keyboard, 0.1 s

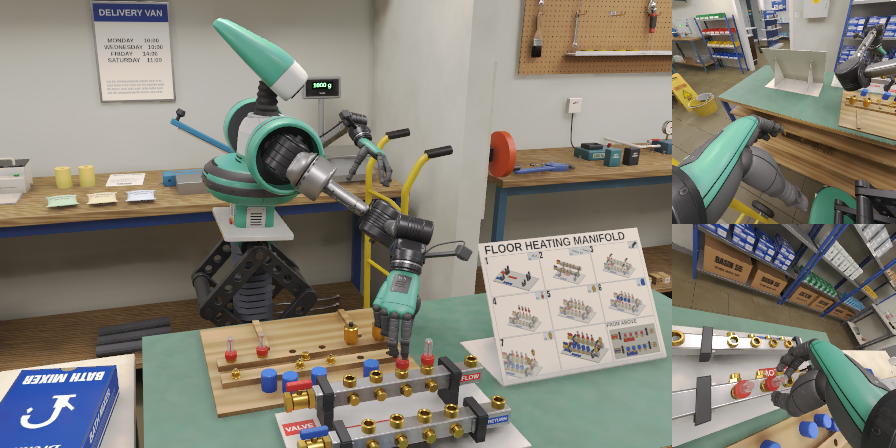R 131 579 1032, 0 100 1, -34 1 -94, 28, tips 14 26 125, 24 69 125, 6 68 125, -10 41 59, -21 40 54. L 97 461 1846, -26 84 -47, -86 3 52, 96, tips 15 12 123, 21 -106 124, 4 -106 125, -13 -107 122, -28 -104 102. Base. Camera 724, 0 31 95, 100 -1 0

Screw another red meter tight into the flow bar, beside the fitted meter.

R> d1 f1 q11 z7
